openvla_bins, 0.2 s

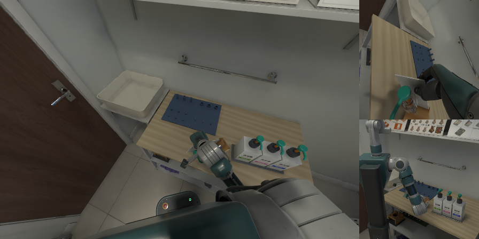R 99 138 637, 26 46 85, -42 -74 52, 0, tips 15 42 124, 23 55 126, 5 54 125, -10 43 56, -22 42 51. Base. Head -12 55. Camera 763, 0 -57 -82

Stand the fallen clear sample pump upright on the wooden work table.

129 127 127 127 126 130 0 128 128 128 128 128 128 128 128 128 128 128 128 128 128 128 128 128 128 128 128
